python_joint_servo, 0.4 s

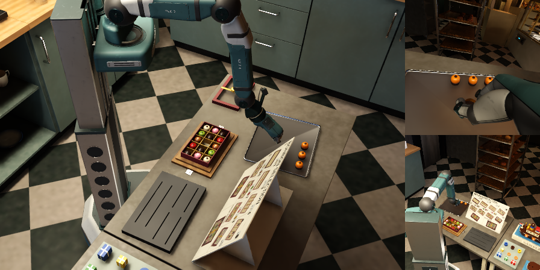R joints 17 75 96 -29 45, 608 -131 56, 27 36 -89, 61 -78 -13, 0, tips 42 51 115, 20 38 69, 5 43 112. Torso joints 860. Base. Camera 228 -1265 1231, 6 70 -71, 100 -6 2
arm.servo_j([0.296, 1.310, 1.675, -0.504, 0.792])
arm.gripper.move(0.000)
arm.move_thumb(0.042, 0.051, 0.115)
arm.move_index(0.020, 0.038, 0.069)
arm.move_middle(0.005, 0.043, 0.112)
torso.move(0.860)
base.move(0.000, 0.000, 0.000)

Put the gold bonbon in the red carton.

arm.servo_j([0.277, 1.327, 1.671, -0.601, 0.516])
arm.move_thumb(0.040, 0.051, 0.115)
arm.move_index(0.020, 0.038, 0.068)
arm.move_middle(0.005, 0.042, 0.112)
